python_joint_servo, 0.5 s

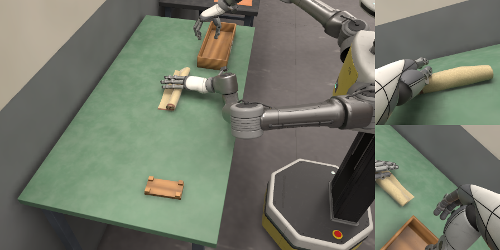R joints 84 63 -59 87 -102 73 -148, 700 -203 142, 0 0 -100, 98 20 0, 57, tips 13 14 134, 25 88 135, 7 88 135, -12 88 131. L joints 83 40 -100 102 8 -65 137, 754 2 -19, 48 -32 -82, -88 -24 -41, 35, tips 32 -109 95, 29 -155 105, 5 -165 110, -19 -156 105. Torso joints 591. Base. Camera 455 1094 894, 18 -68 -71, -97 -25 0
right.servo_j([1.462, 1.105, -1.027, 1.516, -1.775, 1.273, -2.591])
right.gripper.move(0.057)
right.move_thumb(0.013, 0.014, 0.134)
right.move_index(0.025, 0.088, 0.135)
right.move_middle(0.007, 0.088, 0.135)
right.move_ring(-0.012, 0.088, 0.131)
left.servo_j([1.444, 0.695, -1.751, 1.778, 0.140, -1.126, 2.396])
left.gripper.move(0.035)
left.move_thumb(0.032, -0.109, 0.095)
left.move_index(0.029, -0.155, 0.105)
left.move_middle(0.005, -0.165, 0.110)
left.move_ring(-0.019, -0.156, 0.105)
torso.move(0.591)
base.move(0.000, 0.000, 0.000)

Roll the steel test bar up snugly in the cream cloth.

right.servo_j([1.461, 1.102, -1.028, 1.512, -1.775, 1.271, -2.593])
right.move_thumb(0.012, 0.014, 0.134)
left.servo_j([1.536, 0.591, -1.865, 1.495, 0.249, -0.983, 2.145])
left.gripper.move(0.045)
left.move_thumb(0.030, -0.100, 0.106)
